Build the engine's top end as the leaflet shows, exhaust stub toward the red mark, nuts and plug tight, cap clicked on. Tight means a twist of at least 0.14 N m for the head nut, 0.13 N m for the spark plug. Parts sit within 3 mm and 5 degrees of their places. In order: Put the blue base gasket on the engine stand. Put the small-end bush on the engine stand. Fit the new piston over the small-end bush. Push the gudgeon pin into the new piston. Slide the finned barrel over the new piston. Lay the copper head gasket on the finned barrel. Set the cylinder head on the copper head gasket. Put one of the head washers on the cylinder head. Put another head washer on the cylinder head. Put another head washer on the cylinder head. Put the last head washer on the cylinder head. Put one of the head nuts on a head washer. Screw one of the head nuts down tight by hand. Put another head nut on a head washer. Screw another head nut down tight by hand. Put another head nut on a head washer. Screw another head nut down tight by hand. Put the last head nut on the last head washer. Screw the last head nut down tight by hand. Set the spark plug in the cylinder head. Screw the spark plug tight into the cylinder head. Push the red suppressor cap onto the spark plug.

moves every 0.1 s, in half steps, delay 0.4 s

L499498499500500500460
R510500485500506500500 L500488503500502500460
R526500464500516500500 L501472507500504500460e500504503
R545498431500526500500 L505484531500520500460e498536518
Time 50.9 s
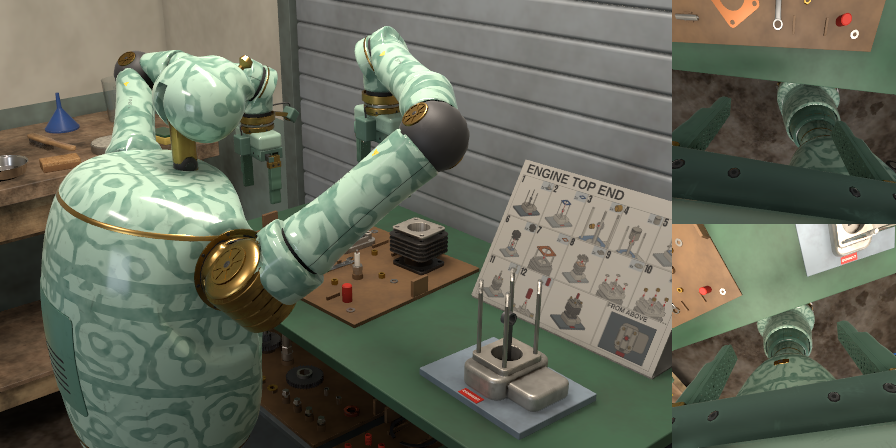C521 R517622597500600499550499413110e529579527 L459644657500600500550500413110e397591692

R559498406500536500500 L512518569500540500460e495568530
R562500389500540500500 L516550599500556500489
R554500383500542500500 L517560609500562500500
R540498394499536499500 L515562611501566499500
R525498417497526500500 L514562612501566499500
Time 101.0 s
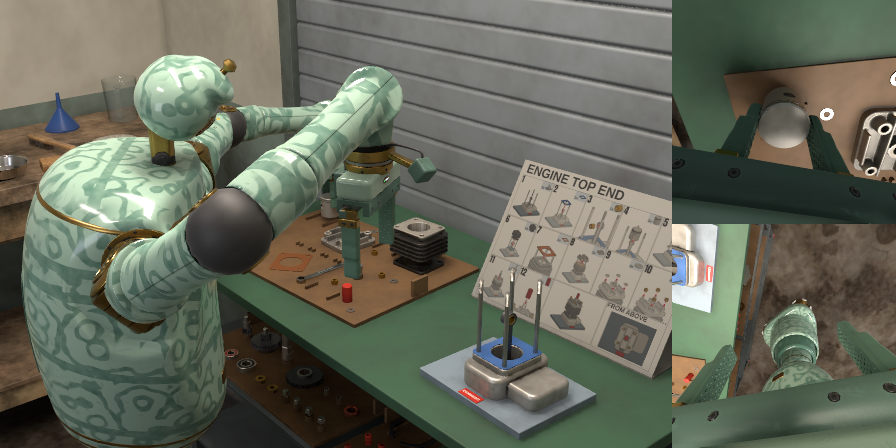C521 R508622525499600499458499409110e468586468 L491690765500600501536501407049e433627720

L544456376499528501500
L546456375499528501500
L544458376499528501500
L544464376497528500500e554482492
L546470375497528500500e560474490
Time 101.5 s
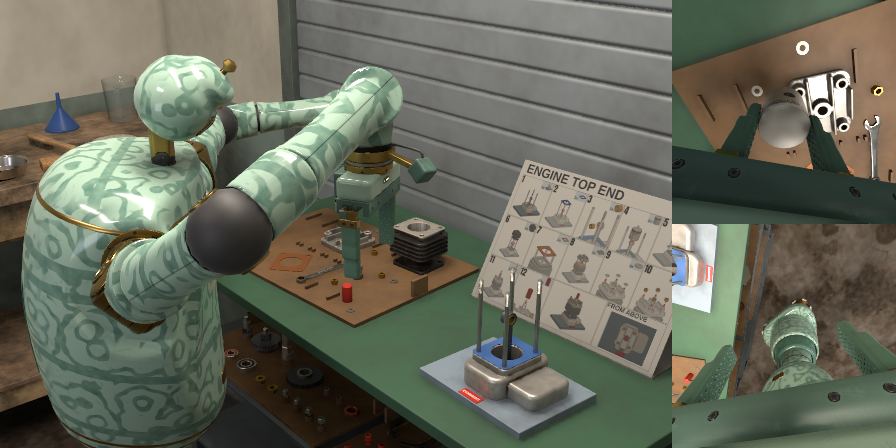C521 R507622525499600499458499409110e468586468 L502678736501600501514501401049e433626720

L546478372499528501500
L547484371500528500500
L544488373499528501500
L546488372497530500500
L546486375499530499500
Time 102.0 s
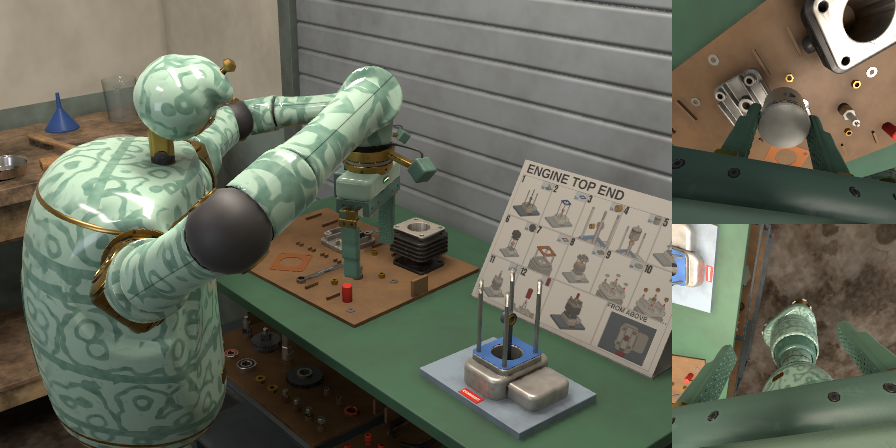C521 R507622525499600499458499409110e468586468 L515669705501600501490501401049e446621717

L546486375500528500500
L546486372500528500500
L547488371499528499500
L547488373499528499500
L547486373499528499500
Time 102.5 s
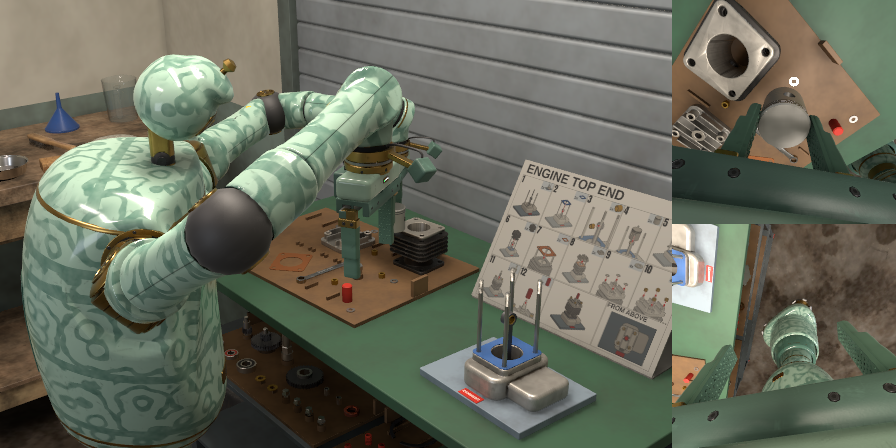C521 R508622525499600499458499409110e468586468 L528666673501600501464501407049e468616707

L544486373499528499500
L546488372499528499500
L546488375499528499500
L544488379499528499500
L537490400499524499500
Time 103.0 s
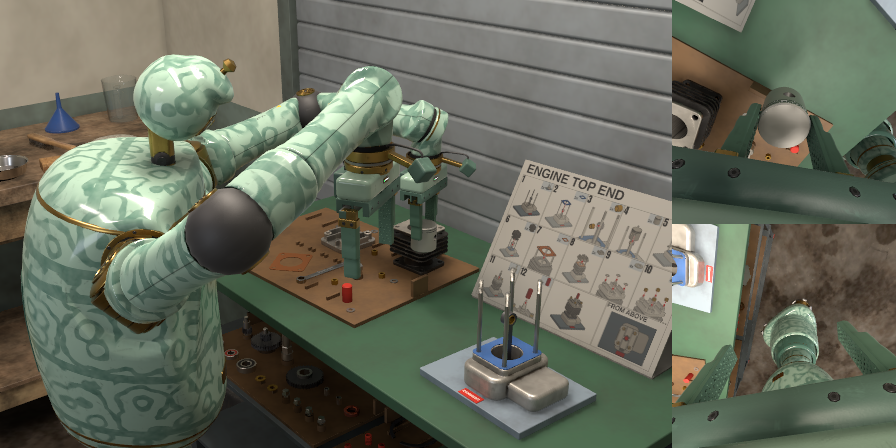C521 R508622525499600499458499409110e468586468 L541663640500600501442501418049e489612685

L527492424499518499500
L515494458
hold
hold
hold
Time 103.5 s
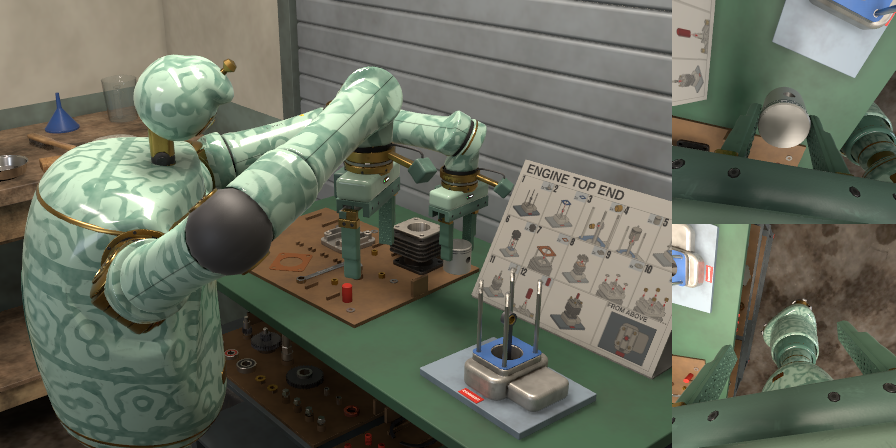C521 R508622525499600499458499409110e468586468 L553661609500600501424500435049e500612658

R497498500 L499496501
R497488500e500494500 L499486501e496486499
R494470500e499480501 L497468500501500499500e492472494
R494452500e494464503 L497450500e490462490
R494444500e493456507 L496442499e489460489
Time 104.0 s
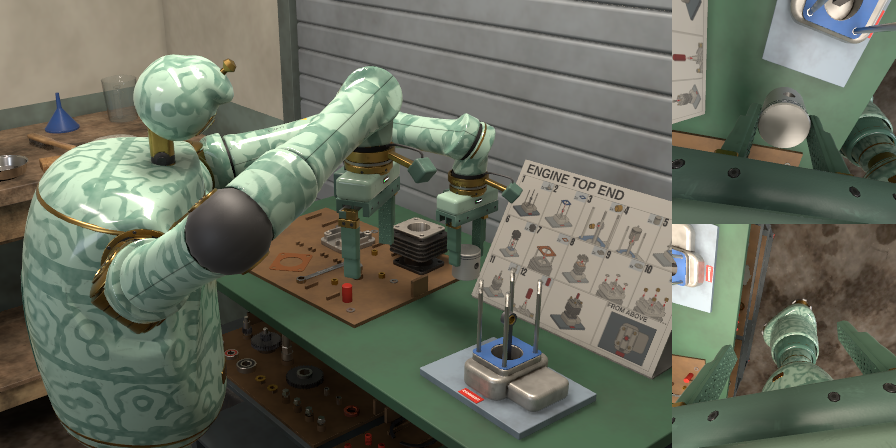C521 R507622525499600499458499409110e468586468 L553660607501600500424501435049e501612656

R497456500e494460506 L497454500e490468490
R501462501e496464504 L500462500e490470490
R503464500e496464504 L501464501e492472489
R500464500e496464504 L500464500e492474489
R500472500e497468500 L500472500e493478490
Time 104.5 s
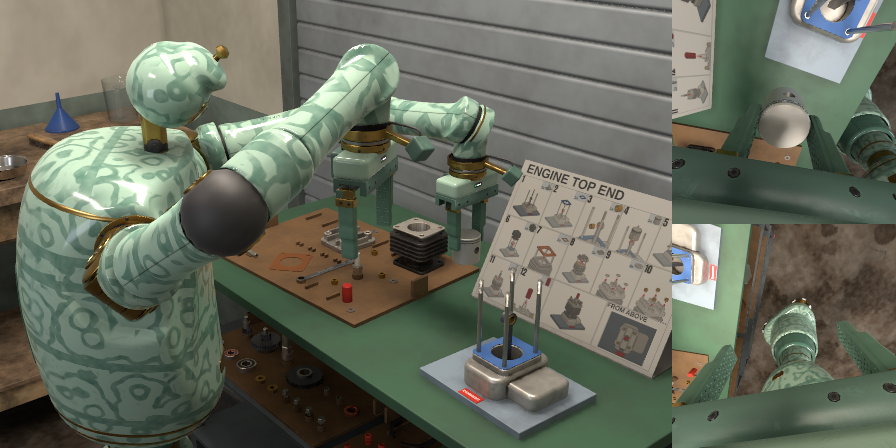C521 R507612525499600499458499409110e466577469 L553650607501600501424501436049e498604654

Re501480499 L500488500e496490493
hold
hold
hold
hold
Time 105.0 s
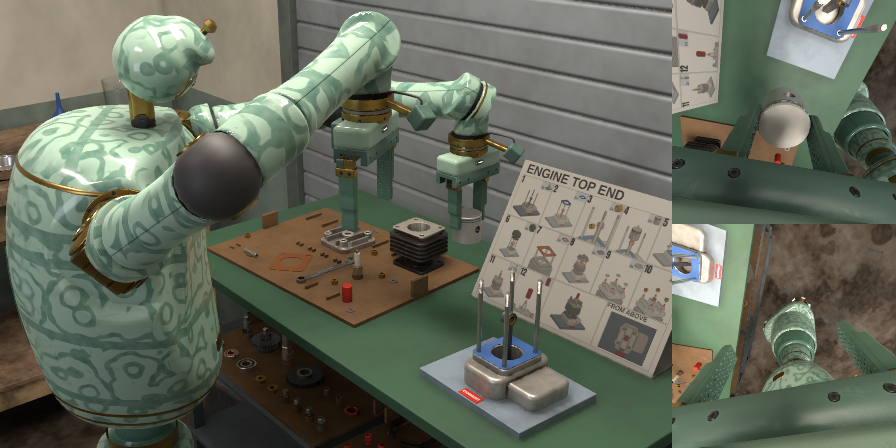C521 R507604525499600499458499409110e466569469 L553642608501600501424501435049e497598651

hold
B503496495
R500500500 L500498500 B508490486
B513483477
B517478471
